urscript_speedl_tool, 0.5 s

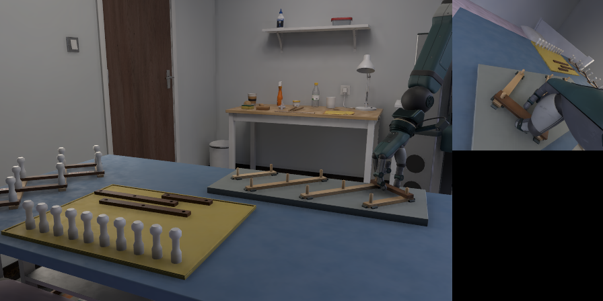R 420 306 952, 8 99 -11, -94 4 -34, 14, tips 15 26 124, 16 67 125, 7 44 66. Base. Camera 1127, 0 22 98, 100 1 0

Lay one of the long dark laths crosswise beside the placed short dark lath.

speedl(in_tool([0.006, -0.002, -0.047, 0.00, 0.00, 0.00]), a=5)
rq_move(210)
set_thumb([0.000, 0.000, 0.000])
set_index([0.000, 0.002, 0.002])
set_middle([0.000, -0.001, 0.015])
set_base([0.000, 0.000, 0.000])
